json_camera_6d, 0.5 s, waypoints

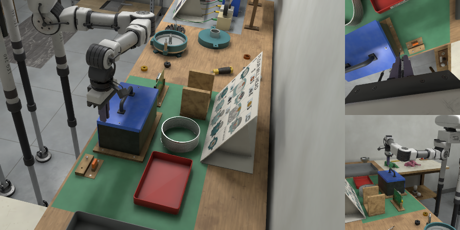R -222 4 1173, -6 77 64, -36 58 -73, 8. Base. Camera 967, 7 -77 -64
{"arm": {"position": [-0.222, 0.004, 1.173], "rotation": [0.929, 0.277, -0.244, -0.364, 0.577, -0.731], "gripper": 0.008}, "base": [0.000, 0.000, 0.000]}

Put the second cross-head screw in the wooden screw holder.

{"arm": {"position": [-0.274, 0.038, 1.146], "rotation": [0.159, 0.636, -0.755, -0.985, 0.053, -0.164], "gripper": 0.000}, "base": [0.000, 0.000, 0.000]}
